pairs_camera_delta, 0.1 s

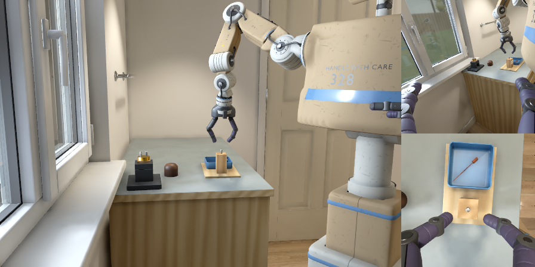R 84 22 1371, -3 91 41, 99 -1 10, 42, tips 0 -29 146, 0 29 146. L 381 -47 710, -77 -3 64, 63 6 77, 126, tips 0 75 146, 0 -74 147. Base. Camera 389, 0 -99 -16

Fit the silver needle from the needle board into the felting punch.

R: position x=+0 y=+8 z=+3 rotation rx=+0.3 ry=+0.0 rz=+0.0 grip=-8 thumb thumb_x=+0 thumb_y=+4 thumb_z=+0 index index_x=+0 index_y=-4 index_z=+0 | L: position x=+0 y=+0 z=+0 rotation rx=+0.0 ry=+0.0 rz=+0.1 | base forward=+0 left=+0 turn_left=+0.0
